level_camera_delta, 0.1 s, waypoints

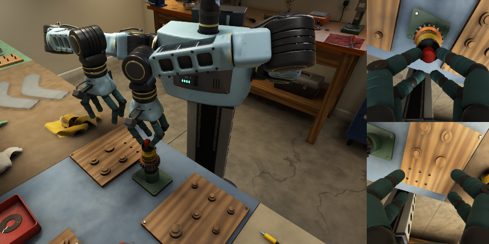R -234 416 578, 0 100 0, -94 0 35, 61, tips 19 -38 131, 19 38 131, -19 38 131, -19 -38 131. L -95 440 494, 0 100 0, -94 0 34, 17, tips 19 17 130, 19 -16 130, -19 -12 130, -19 11 130. Base. Camera 1467, 0 61 79, 100 0 0

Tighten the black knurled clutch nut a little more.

R500500500500501500499t500499500i500500500r500499500 L500500500500500500523t500518500i500482500m500479501r500522501 B500500500
